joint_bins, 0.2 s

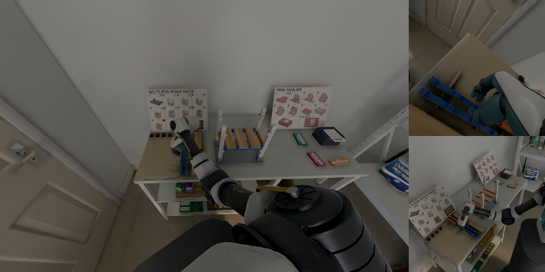R joints 34 2 76 24 -95 -56, 544 -192 78, -9 -17 -98, 49 85 -19, 19, tips 15 30 124, 24 64 126, 6 64 125, -10 40 66, -22 39 59. Torso joints 457. Base. Camera 61 -46 712, 59 -37 -71, -53 -85 0

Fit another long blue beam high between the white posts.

128 126 124 126 132 128 51 128 128 128 128 128 128 128 128 128 128 128 128 128 128 128 128 128 128 128
